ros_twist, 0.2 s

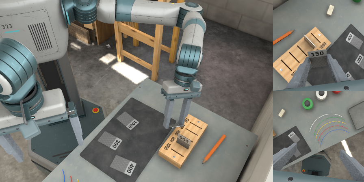R 678 52 325, 0 0 -100, 0 -100 0, 128. L 573 441 99, 30 -22 -93, -2 -97 23, 50. Camera 1012 161 849, -63 20 -75, 30 95 0

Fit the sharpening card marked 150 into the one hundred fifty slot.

right_twist: {linear: {x: 0.000, y: 0.000, z: 0.000}, angular: {x: 0.00, y: 0.00, z: 0.00}}
right_gripper: {position: 0.128}
left_twist: {linear: {x: -0.014, y: 0.096, z: 0.025}, angular: {x: -0.14, y: -0.68, z: -0.80}}
left_gripper: {position: 0.046}
